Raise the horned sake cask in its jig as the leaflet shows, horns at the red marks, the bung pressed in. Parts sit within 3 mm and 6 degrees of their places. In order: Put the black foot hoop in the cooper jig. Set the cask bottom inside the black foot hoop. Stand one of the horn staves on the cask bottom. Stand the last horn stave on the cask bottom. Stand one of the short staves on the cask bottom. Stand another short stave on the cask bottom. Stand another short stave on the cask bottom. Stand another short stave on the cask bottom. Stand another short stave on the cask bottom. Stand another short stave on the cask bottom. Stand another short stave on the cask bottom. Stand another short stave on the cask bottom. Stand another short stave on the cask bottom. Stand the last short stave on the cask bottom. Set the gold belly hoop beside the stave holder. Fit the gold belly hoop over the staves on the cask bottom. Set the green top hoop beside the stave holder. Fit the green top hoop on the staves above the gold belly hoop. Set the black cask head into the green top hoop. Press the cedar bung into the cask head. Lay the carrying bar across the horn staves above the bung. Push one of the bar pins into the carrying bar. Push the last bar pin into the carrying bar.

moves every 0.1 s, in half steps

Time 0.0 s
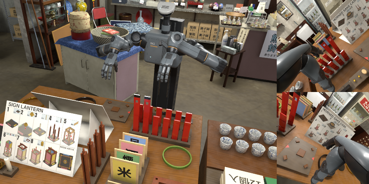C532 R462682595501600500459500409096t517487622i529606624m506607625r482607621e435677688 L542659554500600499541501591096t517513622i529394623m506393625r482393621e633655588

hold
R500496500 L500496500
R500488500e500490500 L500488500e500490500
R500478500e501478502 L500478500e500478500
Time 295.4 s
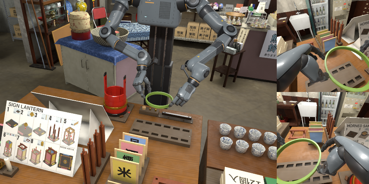C532 R517679530542587475435509424027t513517623i526578625m506544567r487541559e453624628 L553677509458588523534492594026t514481623i527421625m506456566r487458559e635605588

R497448510 L471452521
R483438521499496498500e462482513 L458442533
R468436530499494498500e448476521 L443438545502502503500
R456442538e442474533 L434446555502500503500
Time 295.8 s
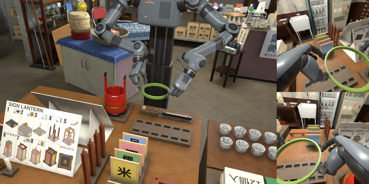C532 R510666535542587475436509424027t513517623i526578625m506544567r487541559e445621631 L546665515457587523533491594026t514481623i526421625m506456566r487458559e638603589

R449452542498492497500e439474543 L426456561501498502500
R443462545499490498500e438470551 L421466565501498502500r500500499
R442470546500490497500e441466557 L420472566502498503500
R440478547500490497500e444462562 L418480567502498503500m500500499
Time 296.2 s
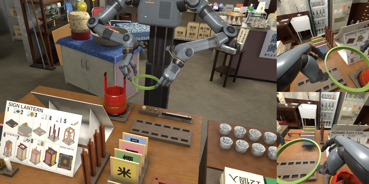C532 R495659545543587477439509421027t513517623i526578625m506544567r487541559e431614643 L532658526457588521529491595026t513481623i526421625m506456566r487458559e637607591

R440484547499490498500e447456565 L416486569502496503500
R439488548498490497500e451450567 L418490570501496502500i500507500
R439494548499488496500 L417494573500496503500
R439498548500488497500 L417498573501496504500t504496500
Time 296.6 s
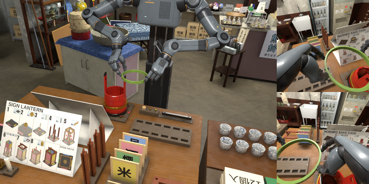C532 R479658556544587479444509418027t513518623i526578625m506544567r487541559e420603658 L517657540455588518523492597025t513480623i526421625m506456565r487458559e629616592

R439500548499488498500m500501499 L417502573502494503500t504497500i500506499m500500501
R440504547498486497500r500501499 L417506573502494503500t504498500
R441508544499486496500 L417508573500494503500i500505499m500500502r500500501
R441510544500486497500e485430542 L419510572500494503500r500501502e433540512
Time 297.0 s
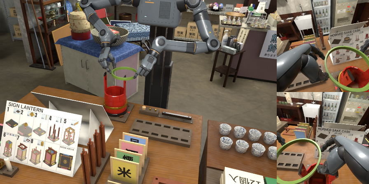C532 R463659567546587482450509414027t513518623i526578625m506545566r487542558e414589672 L502658553454588515516492598026t513481623i527421625m506456567r487458559e617627596

R445512543499486498500e490434536 L421512570502494503500t504496500i500507500e433534512
R453512537499486496500 L429512561502494503500t504495500r500501500e437528514
R465510530499488496500 L440510553500496503500r500500499
R482506519 L454506539500498503500
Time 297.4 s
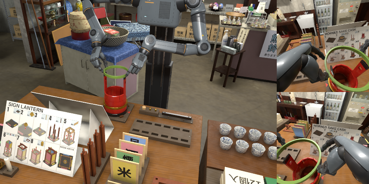C532 R450662575547587486456509411027t513518623i526578625m506545566r487542558e413577679 L490661564453587512510492599025t514480623i527420625m506456567r487459560e605633599

R497504512500494497500 L468504528m500500499
Lr500499499
Lt504497500i500507499
R518498496498496497500 L488498507t503498500i499506499
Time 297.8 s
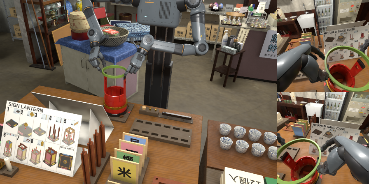C532 R449663576547587486456509410027t513518623i526578625m506545566r487542558e413575679 L489662565453587512509492599025t514480623i527420625m506456566r487458559e603634600

Lm500500501r500500501
hold
R517500499 Lt503496500i499507500
R517502499499496496500m500500499 L486500508501504502500i499508500m500500499
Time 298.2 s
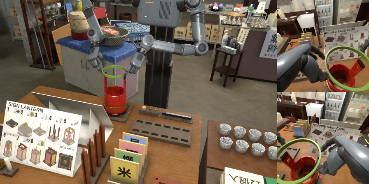C532 R449663576547587486457509410027t513518623i526578625m506545566r487542558e413575680 L489662565453587512509492599025t514480623i527420625m506456567r487458560e602634600

R517504499 L488502507r500500499
R519508498501496494500 L488504507503504500500
R519512498 L486508508t504497499i500506499
R516510498501496494500 L486508508503504500500t504499500i500505500m500500501r500500501
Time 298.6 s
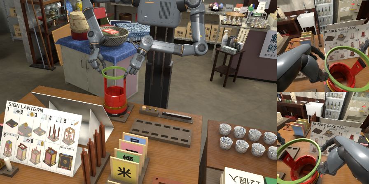C532 R449665576548587487457510410027t513518623i526578625m506545565r487542558e413576679 L489664565454588512509490599026t513480623i526421625m506456566r487458559e602634600

R517510499 L487508510i500504500m500500502r500501502
R519508498 L489508509t504498500i500505499
R519506498 L489508509t503496500i499507499
R519506498 L488506507m500500499r500500499
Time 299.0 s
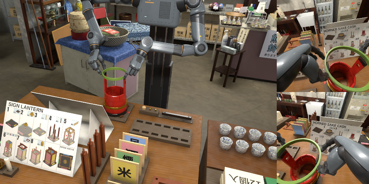C532 R448667576548587488457511410027t513518623i526578625m506545565r487542558e413577679 L489666566455588513509490599026t514481623i527421625m506456568r487459561e601634600

R519506498 L488506507r500499499
R518504496 L488504507t504495500
R518502496 L488502507
hold
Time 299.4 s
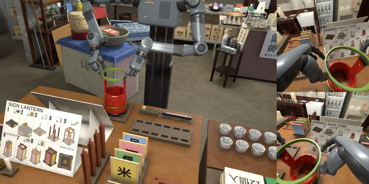C532 R448668576548587487457511410027t513518623i526578625m506545565r487542558e413579679 L488667565455588513509490599026t513480623i527420625m506456567r487458559e601634601

hold
L489498509
Lm500500499r500500499
Lt504496500
R519502498 L489502509
R519506498 L489506509t504497500
R519514498 L489514509
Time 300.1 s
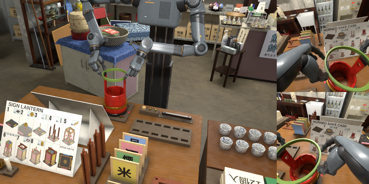C532 R449669576548587488457511410027t513518623i526578625m506545565r487542558e413580679 L489667566455588513509490599025t514480623i527420625m506456566r487458559e602635601

R519522498 L489522509i499506500
R519532498 L489532506r500500501
R518540496 L488540507m500500501e497502502
R518544496 L488544507e497502502
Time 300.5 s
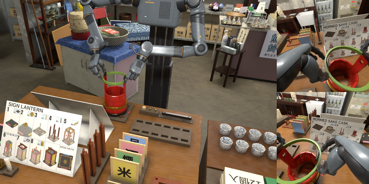C532 R449676576548587488457511410027t513518623i526578625m506545565r487542558e414586678 L489674566455588513509490599025t514480623i527420625m506456566r487458559e602635602

R519546498 L489544506t503498500e495504507
R519546498 L489546509m500500501e493504508
R519546498 L489546509i499505500r500501501
R518544496 L488544507t503499500m500500501
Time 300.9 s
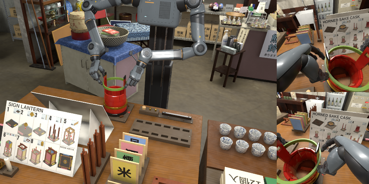C532 R449686576548587488457511410027t513518623i526578625m506545565r487542558e417594678 L489685565455588513509490599026t514480623i527420625m506456567r487458560e602636604

R516542498 L488540507m500500501
R516536498 L488532507i500504499r500500501
R518526496 L488524507m500500501
R518516496 L489514509m500500501r500500501
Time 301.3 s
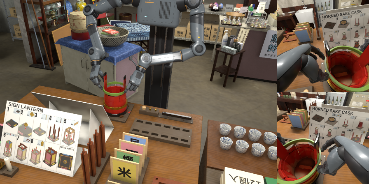C532 R449694576549587488458511410027t513518623i526578625m506545565r487542558e419601677 L489692565455588513509490599026t514481623i527421625m506456568r487459561e600637606

L489506509t503496500i499506500
R516502498 Lt503495500i499508500m500500499r500500499
L488498507
hold
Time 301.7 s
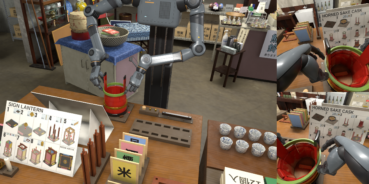C532 R449695576548587488458511410027t513518623i526578625m506545565r487542558e420602677 L489694565455588513509490599025t514480623i526421625m506456568r487459560e600637606

Lm500500499
Lt503498499i499506499m500500499r500499499
R516500498 L488498507t503499500i500505500
R516502498 L486500508t503500500i500504500m500500501r500500501
R515506496498498497500 L486502508t503497500i500505500m500500502
R515506496 L488504507t503496500i499506499m500500501
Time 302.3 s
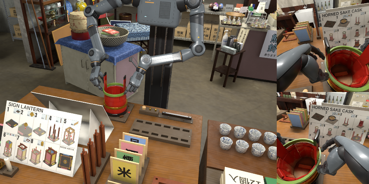C532 R449696576548587488457511410027t513518623i526578625m506545565r487542558e420603678 L489694565455588513509490599026t514481623i526421625m506456568r487459561e600637606

R518506496 L488506507m500500499r500500499
R518506496 L488506507
R516506498
L488500507t503496500i499507500m500500499
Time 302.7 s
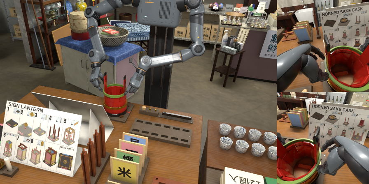C532 R449697576549586487457511410027t513518623i526578625m506545565r487542558e421604678 L489696565455588513509490599026t514480623i527421625m506456567r487459560e600637606

Lm500500498r500499499
R516500498499498496500
hold
Lt503498500i499505499
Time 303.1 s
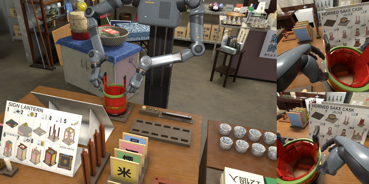C532 R449698576549586487457511410027t513518623i526578625m506545565r487542558e421604677 L489696565455588513509490599025t514480623i526421625m506456565r487458559e599637607

L488498507t503499500i500504499m500500502r500501501
R518500496 L489500509t503500500i500503500m500500503r500501502
R518504496 L489504509500502503500t503499500i500504500m500500504r500501503
R518512496 L488510507t503496500i499507500m500500502r500500501
R518518496496498498500 L488518507500504503500i499508499m500500499
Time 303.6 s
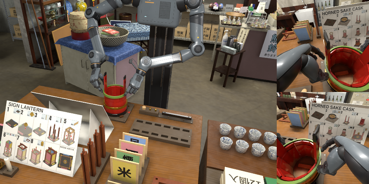C532 R449699576549586487457511410027t513518623i526578625m506545565r487542558e421605677 L489698565455588513509490599026t514481623i527420625m506456569r487459561e599638607

R518526496 L488524507r500500498e490500497
R516530498 L488528507
R516526495 L488526507m500500498r500500498
R516522495 L488520507i499506500
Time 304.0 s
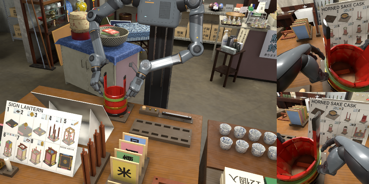C532 R449705576549586487457510410027t513518623i526578625m506545565r487542558e425610677 L489704565455588513509491599026t514481623i526421625m506456567r487459559e598638608

R515514496 L488510507t503497500i499505500m500499500
Rt504505500i499494500m500500501 L488504507t503498500m500500501r500500501
R516504498t504504500r500499501 Lm500500502r500500502
Lt503499500i500504500
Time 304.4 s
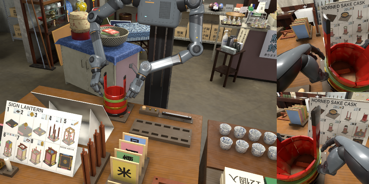C532 R449706576549586486457510410027t513518623i526578625m506545566r487542558e425612677 L489705565454588512509491599026t514480623i527420625m506456567r487459560e597638608

Rt504503500i500495500m500499501 Lm500500502
Ri500496500m500499502r500500501 Lt503498500i500505500r500500501
Rt504502500i500497500r500500502
Rt504500500i500498500m500500503r500499503 L491502507t503500500i500504500m500500501r500501502
R512504499t504497500i500501500m500500505r500499505 L492502506t503504500i500502500m500500504r500501504
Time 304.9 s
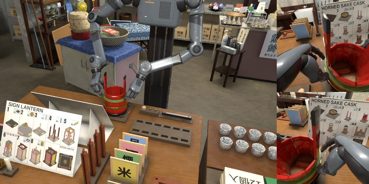C532 R449707576549586486457509410027t513517623i526578625m506544569r487541561e426612677 L489705565454588512509491599026t514481623i527420625m506456569r487459562e597638608

R506504501t504495501i500502500m500500506r500499505 L498502504t503507501i500500499m500500505r500501505
R498500501i500502500m500500505r500500505 L506500501m500500505
R488492504t504496501i500502500 L516492498t503506500
R477482506t504497500r500500501 L525482493t502504500i500500501r500500501
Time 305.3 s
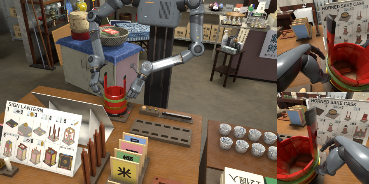C532 R447706577550586486458510410033t517512624i527580625m506544574r487541567e425611677 L491704565454588513511490599033t517488624i527420624m506456575r487460566e599638608

R469474509t501499500 L534474491t501501500i500500501
R467470510t500501500 L534470491t500499500e540488489
R475474507t499501500 L525476493e530488489
R482484504 L516484495t499499500e518492494
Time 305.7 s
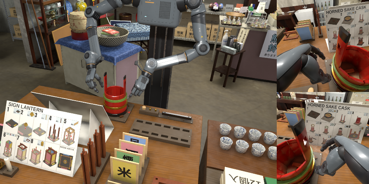C532 R441700578550586486458510410033t517512624i527580625m506544575r487540567e421604678 L497698563454588513511491599033t517488624i527420625m506456575r487460567e607636606

R491494502
L502498499
R501500502
hold
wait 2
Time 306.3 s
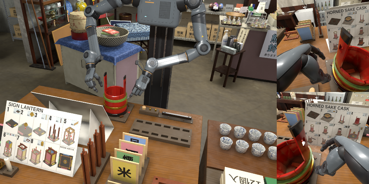C532 R440700579550586486458510410033t517512624i527580625m506544575r487540567e420602678 L498698563454588513511490599033t517487624i527420625m506456575r487460567e608635606

Rt500499500i500501500m500500501
Rt500494501i501508501m500501512
Rt500485500i501513501m500514533
Rt500479499i502521499m500544546
Rt500481497i502518497m500558537
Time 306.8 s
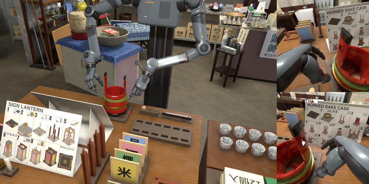C532 R440700579550586486458510410060t517499624i528594626m506556608r487540567e420602678 L498698563454588513511490599033t517487624i527420625m506456575r487460567e608635606

Ri501512497m500544517
Rm500524502
Rm500511499
hold
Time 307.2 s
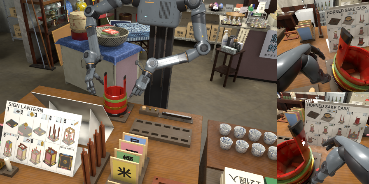C532 R440700579550586486458510410096t517488622i529606623m506603625r487540567e420602678 L498698563454588513511490599033t517487624i527420625m506456575r487460567e608635606

hold
hold
hold
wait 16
R504482499502504503500t500512502i499490502m500494500 L515492493
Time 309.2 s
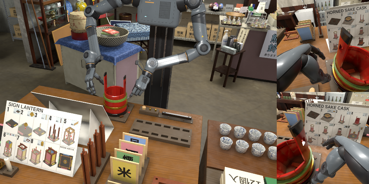C532 R440699579550586486458510410096t517488622i529606623m506607624r487540567e420602678 L498698563454588514511490599033t517487624i527420625m506456575r487460567e608635606

R506462498502512509500t500518502i498484502m500489500 L530480484499500498500
R499442496506530521500t500517501i499485501m500488500e502490532 L556464468499504496500
R488434497510544533500t500513500i499489500m500488500e501492524 L578450454498508491500
R468444495514552540500i499490500m500488500 L590440447495516484500
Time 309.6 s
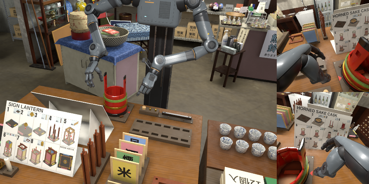C532 R438688578529594482436505424066t517507623i527588625m506592624r487540567e420600683 L512689555459590514514492599033t517487624i527420625m506456575r487460567e618630602

R448466495517554540500t500508500i499490500m500488500 L592438442493526478500e574418439
R427488494518556539500t500506500i500496500m500489500 L593438440492532473500e572400436
R408506496520556538500i500496500m500495500 L593438440490538472500e565392444
R394522497522556531500t500500501i500499500m500500499 L591438444489540473500e559390459
